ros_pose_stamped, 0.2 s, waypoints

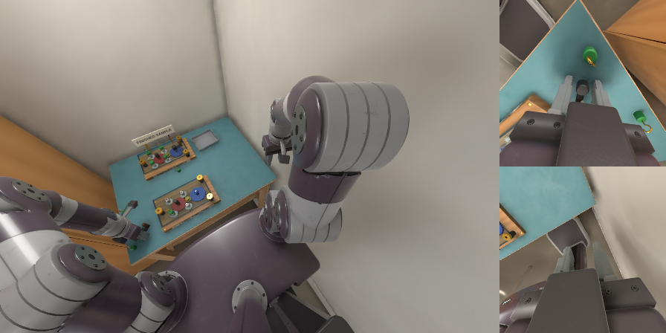R 243 -301 248, 0 -1 -100, -31 -95 1, 36. L 351 284 14, 0 0 -100, 78 63 0, 36. Base. Camera -1 -36 764, 44 -28 -85, -54 -84 0
right_pose: {position: {x: 0.2430, y: -0.3007, z: 0.2479}, orientation: {x: 0.988, y: -0.156, z: -0.002, w: 0.003}}
right_gripper: {position: 0.0360}
left_pose: {position: {x: 0.3513, y: 0.2840, z: 0.0138}, orientation: {x: 0.432, y: 0.902, z: 0.001, w: 0.000}}
left_gripper: {position: 0.0363}
base: {forward: 0.0000, left: 0.0000, turn_left: 0.000}

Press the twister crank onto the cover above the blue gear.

right_pose: {position: {x: 0.2431, y: -0.3006, z: 0.2479}, orientation: {x: 0.988, y: -0.156, z: -0.002, w: 0.003}}
left_pose: {position: {x: 0.3515, y: 0.2837, z: 0.0139}, orientation: {x: 0.432, y: 0.902, z: 0.001, w: 0.001}}
left_gripper: {position: 0.0000}
base: {forward: 0.0002, left: 0.0000, turn_left: 0.000}
